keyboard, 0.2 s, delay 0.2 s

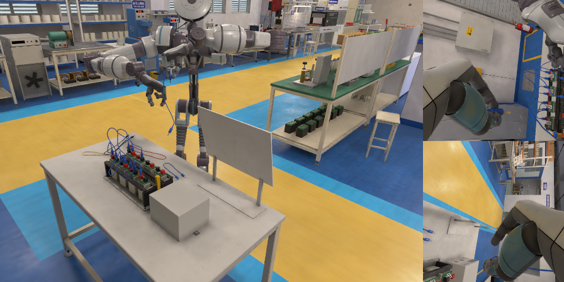R -282 533 1542, 12 62 -78, 99 0 16, 17, tips 21 32 153, 23 84 155, 9 55 93. L -196 353 1460, -4 75 -66, 99 13 8, 0, tips 21 -43 153, 25 -70 155, 9 -56 78. Base. Camera 920, 1 44 90, 100 -3 0

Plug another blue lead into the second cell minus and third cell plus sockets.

L> a1
